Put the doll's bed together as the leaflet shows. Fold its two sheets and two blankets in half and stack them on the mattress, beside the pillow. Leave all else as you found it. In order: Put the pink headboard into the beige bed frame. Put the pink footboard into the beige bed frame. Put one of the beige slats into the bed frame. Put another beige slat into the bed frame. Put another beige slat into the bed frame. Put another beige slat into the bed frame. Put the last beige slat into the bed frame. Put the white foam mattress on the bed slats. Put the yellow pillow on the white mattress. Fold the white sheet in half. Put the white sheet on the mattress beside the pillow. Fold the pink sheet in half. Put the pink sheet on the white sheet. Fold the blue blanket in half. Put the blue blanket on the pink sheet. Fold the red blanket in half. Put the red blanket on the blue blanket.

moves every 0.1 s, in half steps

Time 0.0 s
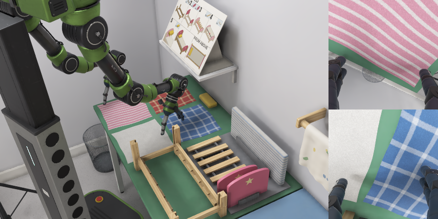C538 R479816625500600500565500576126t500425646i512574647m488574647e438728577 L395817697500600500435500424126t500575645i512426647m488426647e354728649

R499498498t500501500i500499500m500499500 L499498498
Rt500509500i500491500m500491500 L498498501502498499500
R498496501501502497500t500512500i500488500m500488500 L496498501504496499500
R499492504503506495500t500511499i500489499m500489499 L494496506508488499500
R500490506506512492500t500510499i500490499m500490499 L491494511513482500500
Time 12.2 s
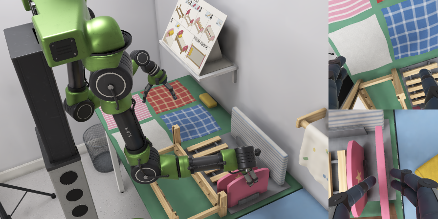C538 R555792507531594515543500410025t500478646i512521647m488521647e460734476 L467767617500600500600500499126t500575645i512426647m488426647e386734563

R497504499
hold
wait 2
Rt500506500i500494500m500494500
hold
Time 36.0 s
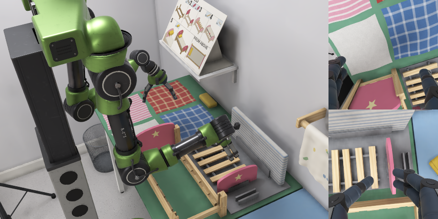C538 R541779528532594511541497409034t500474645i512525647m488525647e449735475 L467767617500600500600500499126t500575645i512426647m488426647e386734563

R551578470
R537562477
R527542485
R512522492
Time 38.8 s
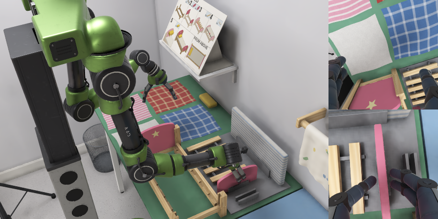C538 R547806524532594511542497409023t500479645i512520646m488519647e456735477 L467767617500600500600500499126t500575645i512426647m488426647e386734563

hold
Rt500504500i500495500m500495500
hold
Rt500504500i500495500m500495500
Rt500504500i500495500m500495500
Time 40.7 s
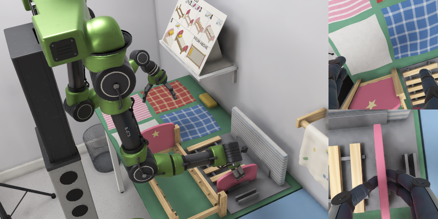C538 R547804524532594511542496409006t500487644i512510646m488510646e455735477 L467767617500600500600500499126t500575645i512426647m488426647e386734563

R498438501
R498418501
R497406499
R497402497
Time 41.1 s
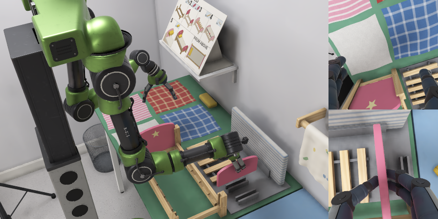C538 R547791524532594511542497409006t500487644i512510646m488510646e454735477 L467767617500600500600500499126t500575645i512426647m488426647e386734563

R493404492
R486414484
R478428471
R466448454
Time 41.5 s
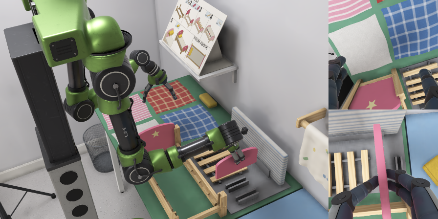C538 R545777521533594511542497409006t500487644i512510646m488510646e452735476 L467767617500600500600500499126t500575645i512426647m488426647e386734563

R455466439
R447478429
R441486423
R438492419
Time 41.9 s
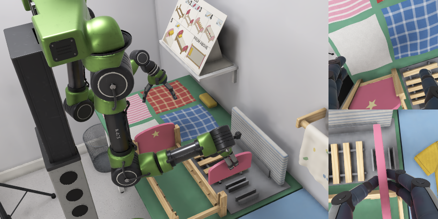C538 R536773509533594512542497409006t500487644i512510646m488510646e443735474 L467767617500600500600500499126t500575645i512426647m488426647e386734563

R437494418
R437494418
R438494419
R441494425
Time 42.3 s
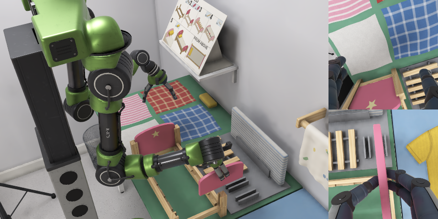C538 R526773496533594512542497409006t500487644i512510646m488510646e431734475 L467767617500600500600500499126t500575645i512426647m488426647e386734563

R448494433
R460496450
R474496464
R486498482
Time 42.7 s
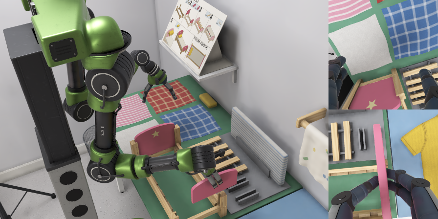C538 R520772488533594512542497409006t500487644i512510646m488510646e425733478 L467767617500600500600500499126t500575645i512426647m488426647e386734563

R493498492
hold
Rt500519491i500483492
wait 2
B496500500
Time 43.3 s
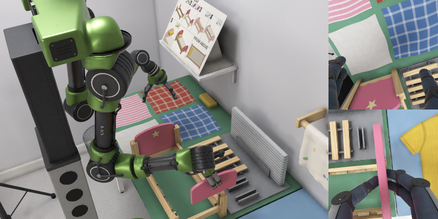C538 R519772487532594511542497409006t500487644i512510646m488510646e424733478 L467767617500600500600500499126t500575645i512426647m488426647e386734563

B483500500
B468500500
B461500500
B464500500
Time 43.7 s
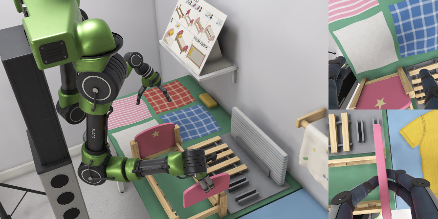C538 R512773484532594511542497409006t500487644i512510646m488510646e413733474 L460767613499600499600501499126t500575645i512426647m488426647e375734558

B476500500
hold
hold
hold
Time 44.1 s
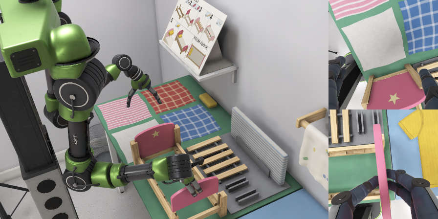C538 R502772479533594511542497409006t500487644i512510646m488510646e409733470 L450766609500600500600500499126t500575645i512426647m488426647e370734556

hold
hold
hold
hold
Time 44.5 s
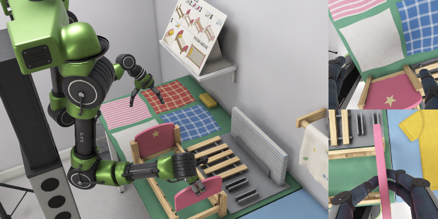C538 R504772480532594511542497409006t500487644i512510646m488510646e409733471 L451767609500600500600500499126t500575645i512426647m488426647e370734555

hold
hold
hold
hold
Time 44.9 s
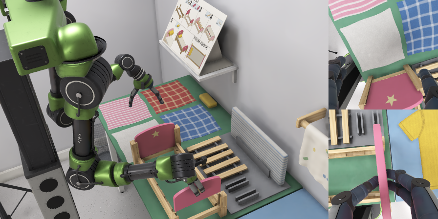C538 R504772480532594511542497409006t500487644i512510646m488510646e409733471 L451767609500600500600500499126t500575645i512426647m488426647e370734556

hold
hold
R496500499
R497506499
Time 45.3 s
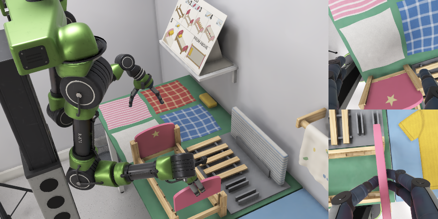C538 R503772480532594511542497409006t500487644i512510646m488510646e409733471 L451767609500600500600500499126t500575645i512426647m488426647e370734556

R499510498497502499500
R499512498
R497512499496502499500
R497512499
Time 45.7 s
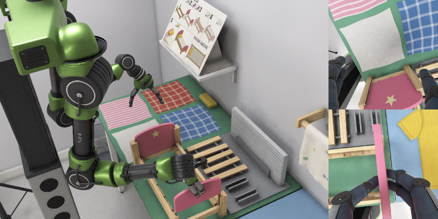C538 R504774480533594510541495409006t500487644i512510646m488510646e408733471 L451767609500600500600500499126t500575645i512426647m488426647e370734556

R497510499497502499500
R497508499
hold
hold
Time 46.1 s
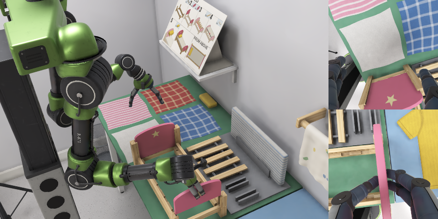C538 R503776479533594508540494408006t500487644i512510646m488510646e407732471 L451767609500600500600500499126t500575645i512426647m488426647e370734556

hold
hold
R500500500497500499500
R502502499
R502504499
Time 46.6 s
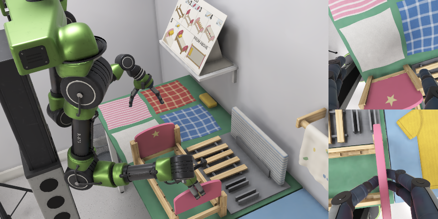C538 R504776479534594507540493409006t500487644i512510646m488510646e407732470 L451767609500600500600500499126t500575645i512426647m488426647e370734556

R500506500
R498506501
R498506501
R498506501
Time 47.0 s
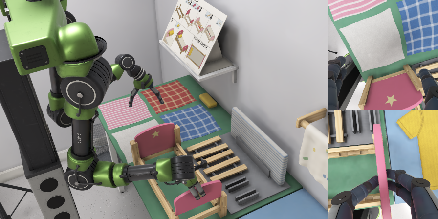C538 R504778480534594507540493409006t500487644i512510646m488510646e407732470 L451767609500600500600500499126t500575645i512426647m488426647e370734556

R497506499
R497506499
R497506499
R499506498
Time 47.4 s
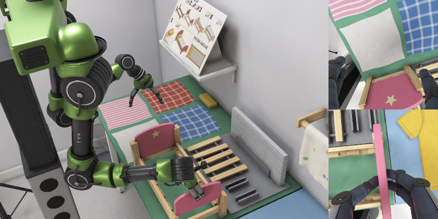C538 R504779480534594507540493409006t500487644i512510646m488510646e407732470 L451767609500600500600500499126t500575645i512426647m488426647e370734556

R500506500
R500506500
R498506501t500518492i500482491m500483492
hold
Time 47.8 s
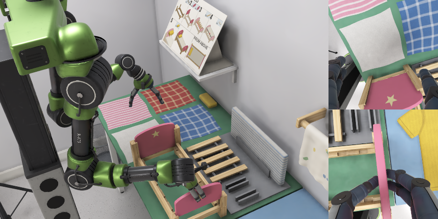C538 R504780480534594507540493409006t500487644i512510646m488510646e407732470 L451767609500600500600500499126t500575645i512426647m488426647e370734556

hold
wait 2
R497502499
R499504498
R499508498
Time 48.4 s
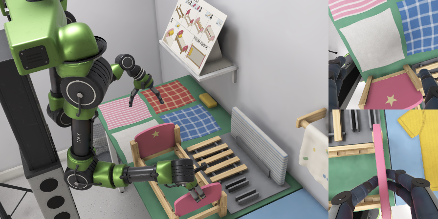C538 R504781480534594507540493409006t500487644i512510646m488510646e407732470 L451767609500600500600500499126t500575645i512426647m488426647e370734556

R497510499
R497512499
R497512499
R498512501
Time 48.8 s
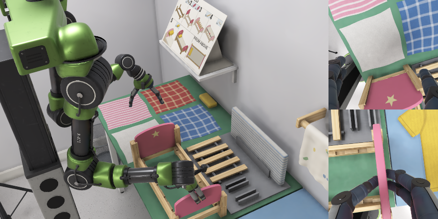C538 R504783480534594507540493409006t500487644i512510646m488510646e407732470 L451767609500600500600500499126t500575645i512426647m488426647e370734556

R498512501
R498514501
R497514499
R497514499
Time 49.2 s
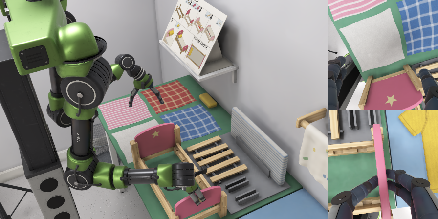C538 R504786480534594507540493409006t500487644i512510646m488510646e406732470 L451767609500600500600500499126t500575645i512426647m488426647e370734556

R499512498
R499512498
R497512499
R498512501
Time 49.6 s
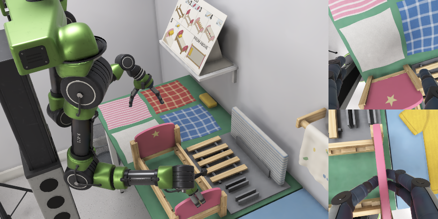C538 R504788479534594507540493409006t500487644i512510646m488510646e407732470 L451767609500600500600500499126t500575645i512426647m488426647e370734556

R498512501
R498512501
R497514499
R497514499
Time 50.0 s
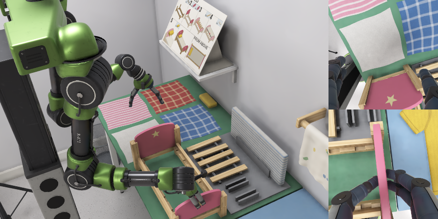C538 R504791480534594507540493409006t500487644i512510646m488510646e407732470 L451767609500600500600500499126t500575645i512426647m488426647e370734556

R497514499
R497512499
R500512500
R500510500
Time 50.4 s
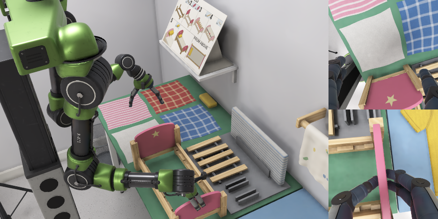C538 R504793479534594507540493409006t500487644i512510646m488510646e407732470 L451767609500600500600500499126t500575645i512426647m488426647e370734556

R500508500
R497510499
hold
R498512501
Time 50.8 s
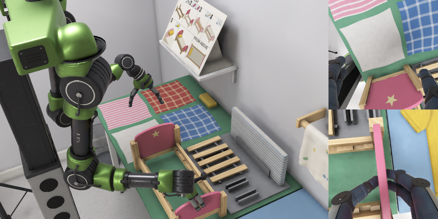C538 R504793479534594507540493409006t500487644i512510646m488510646e407732470 L451767609500600500600500499126t500575645i512426647m488426647e370734556

R500500500
hold
R499500498
hold
hold
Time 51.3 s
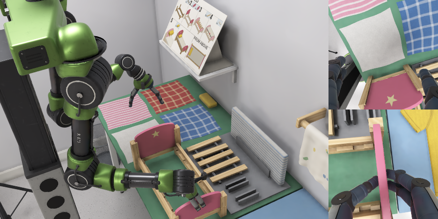C538 R504793479534594507540493409006t500487644i512510646m488510646e407732470 L451767609500600500600500499126t500575645i512426647m488426647e370734556

hold
Rt500512495i500488495m500489495
Rt500503499i500497499m500497499
Rt500499500i500501500m500501500
Rt500498500i500502500m500502500
Rt500497500i500503500m500503500
Rt500495500i500507500m500507500
Rt500489501i500512500m500512500
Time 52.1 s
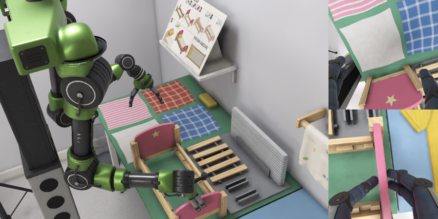C538 R504793479534594507540493409015t500483644i512515646m488515646e407732470 L451767609500600500600500499126t500575645i512426647m488426647e370734556

Rt500492501
hold
Rt500498500
hold
Rt500499500
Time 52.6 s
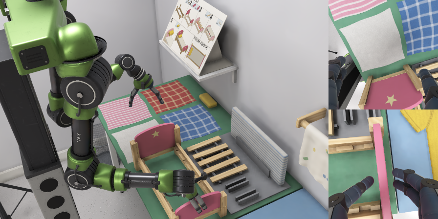C538 R504793479534594507540493409034t500474645i512525646m488525646e407732470 L451767609500600500600500499126t500575645i512426647m488426647e370734556

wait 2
R498490501
R498480501
R498460501
R501442504
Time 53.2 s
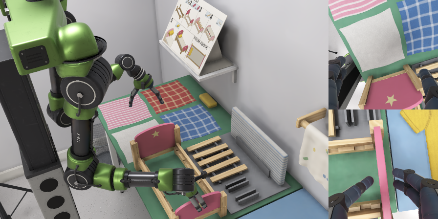C538 R504790480534594507540493409034t500474645i512525646m488525646e406732470 L451767609500600500600500499126t500575645i512426647m488426647e370734556

R506430511499498503500
R511428522
R521444539497500505500
R531462555496500508500
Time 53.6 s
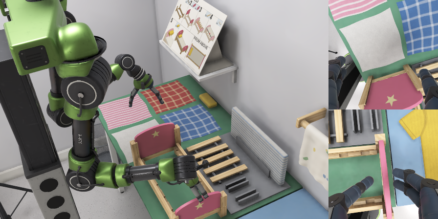C538 R506779483532594507540492409034t500474645i512525646m488525646e409733469 L451767609500600500600500499126t500575645i512426647m488426647e370734556

R538480572495500510500
R547494584495500510500
R549502591496500512500
R552506593496500512500
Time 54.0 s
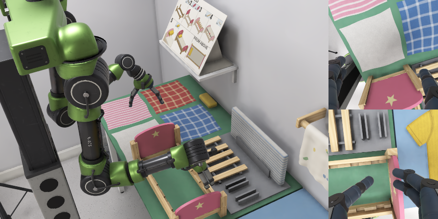C538 R513777496526596503541492409034t500474645i512525646m488525646e421735466 L451767609500600500600500499126t500575645i512426647m488426647e370734556

R550506595496498512500
R550506595496498512500
R552510594493500511500
R552512593493500511500
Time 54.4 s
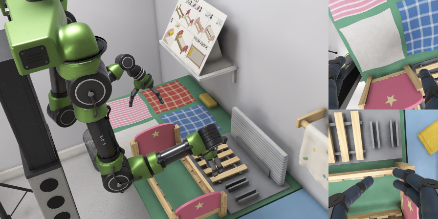C538 R522779511519598500542491410034t500474645i512525646m488525646e437735469 L451767609500600500600500499126t500575645i512426647m488426647e370734556

R553518590493500511500
R552524588494502513500
R553530586492502513500
R553534584491502511500
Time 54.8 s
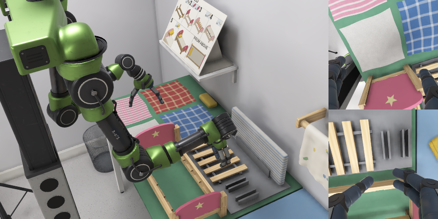C538 R531783526512599494542490410034t500474645i512525646m488525646e454732478 L451767609500600500600500499126t500575645i512426647m488426647e370734556

R550532576492502509500
R545530567494502508500
R533522550496502506500
R521514533497502505500
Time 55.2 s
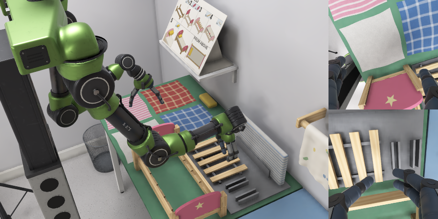C538 R540789538506599490541488410034t500474645i512525646m488525646e467726487 L451767609500600500600500499126t500575645i512426647m488426647e370734556

R510506518
hold
hold
hold
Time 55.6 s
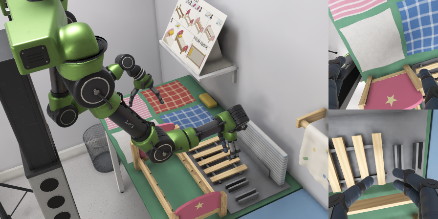C538 R541790540505599489541488409034t500474645i512525646m488525646e470724489 L451767609500600500600500499126t500575645i512426647m488426647e370734555

hold
R499504498 L499504498
R499516498e503516501 L499516498e501516502
R497534499e503534501 L497534499e501534502
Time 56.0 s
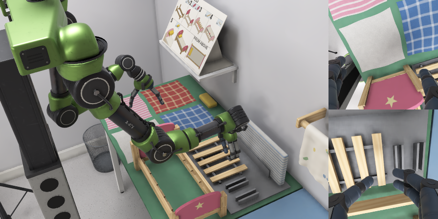C538 R541791540505599489541488409034t500474645i512525646m488525646e470724489 L451768609500600500600500499126t500575645i512426647m488426647e370734555

R497552499e501548502 L497552499e500550500
R497564499e503552501 L498564501e500554500
R497562499e503552501 L498562501e500554500
R497556499e503552501 L497556499e500554500
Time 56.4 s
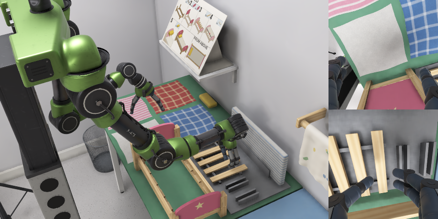C538 R541802540505599489541488409034t500474645i512525646m488525646e470733489 L451779609500600500600500499126t500575645i512426647m488426647e370742555

R499550498e503552501 L497552499e501554502
R499542498e501552502 L499542498e503554503
R499526498e501542502 L499528498e506544504
hold
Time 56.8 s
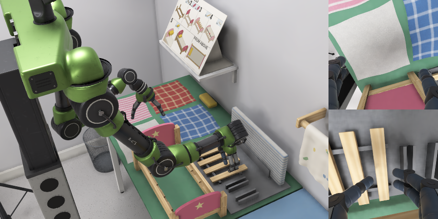C538 R541808540505599489541488409034t500474645i512525646m488525646e470742489 L451785609500600500600500499126t500575645i512426647m488426647e370751555

hold
hold
hold
R498508501
R498518501
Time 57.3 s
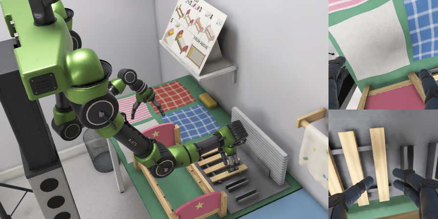C538 R541809540505599489541488409034t500474645i512525646m488525646e470743489 L451786609500600500600500499126t500575645i512426647m488426647e370752556

R497532499
R499542498497500499500
R499546498
R499542498
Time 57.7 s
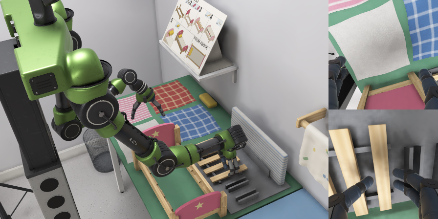C538 R541816540505599488541487410034t500474645i512525646m488525646e471742490 L451786609500600500600500499126t500575645i512426647m488426647e370752556

R497532499
R499520498
R499510498
hold
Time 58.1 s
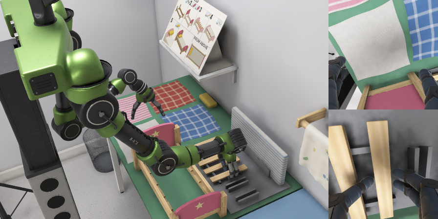C538 R541820540505599488541487410034t500474645i512525646m488525646e472741490 L451786609500600500600500499126t500575645i512426647m488426647e370752556

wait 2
Rt500503500i500497500m500497500
Rt500504500i500496500m500496500
Rt500504500i500496500
Rt500504500i500496500m500496500
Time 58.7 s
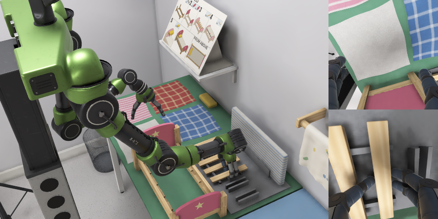C538 R541820540505599488541487410027t500478645i512521646m488521646e472741490 L451786609500600500600500499126t500575645i512426647m488426647e370752556

Rt500501500i500496500m500496500
Ri500500501m500501500
Rt500509497i500494498m500495498
Rt500518493i500488495m500488496
Rt500523490i500482493m500483494
Rt500521491m500483494
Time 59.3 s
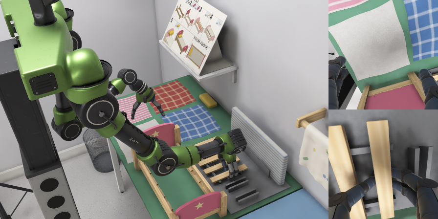C538 R541820540505599488541487410023t500480644i512520646m488520646e472741490 L451786609500600500600500499126t500575645i512426647m488426647e370752556

Rm500482494
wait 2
R497490499
R497478499
R497456499
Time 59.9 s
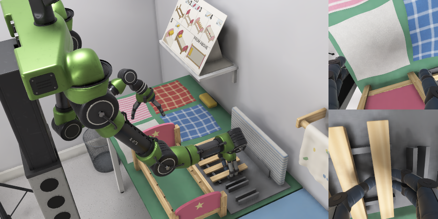C538 R541818540505599488541487410022t500481644i512520646m488520646e471742490 L451786609500600500600500499126t500575645i512426647m488426647e370752556

R497436499
R494420494
R487416485
R471428470497500499500
